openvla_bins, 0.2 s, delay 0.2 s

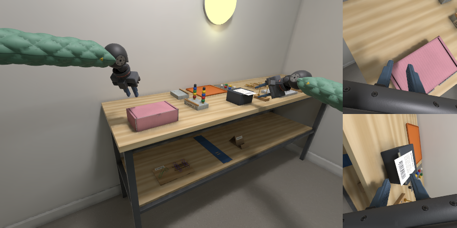R 501 -127 946, -43 14 89, -25 -97 3, 44. L -185 -96 784, 12 58 81, 97 10 -21, 30. Base. Head -8 24. Camera 386, 0 -91 -42

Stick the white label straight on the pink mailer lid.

123 126 136 128 128 128 102 128 128 128 128 128 128 70 128 128 128 128 128
